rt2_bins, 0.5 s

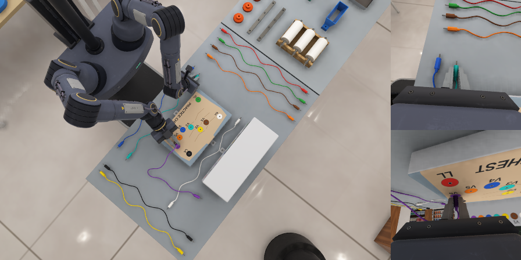R 565 -124 921, 73 -13 -67, 18 98 0, 11. L 425 198 876, 1 67 -75, 100 -1 0, 11. Base. Camera 717 -156 2131, -10 12 -99, 78 62 -1

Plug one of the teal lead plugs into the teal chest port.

0 128 127 128 128 128 128 204 128 128 128 128 128 128 255 128 128 128
